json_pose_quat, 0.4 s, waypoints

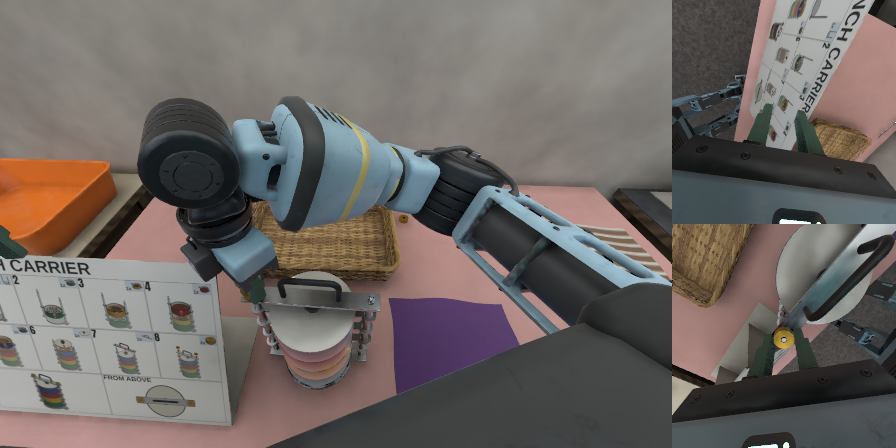R 385 30 1045, 0 1 -100, -87 -50 0, 27. L 439 279 1131, 0 0 -100, 97 -25 0, 32. Base. Head -18 46. Camera 162 -25 1370, 66 -22 -72, -31 -95 0
{"right": {"position": [0.385, 0.030, 1.045], "rotation": [0.002, -0.866, 0.500, 0.001], "gripper": 0.027}, "left": {"position": [0.439, 0.279, 1.131], "rotation": [0.000, -0.789, -0.614, 0.002], "gripper": 0.032}, "base": [0.000, 0.000, 0.000], "head": [-0.316, 0.800]}

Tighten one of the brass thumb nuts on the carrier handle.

{"right": {"rotation": [0.003, -0.862, 0.507, 0.001], "gripper": 0.042}}
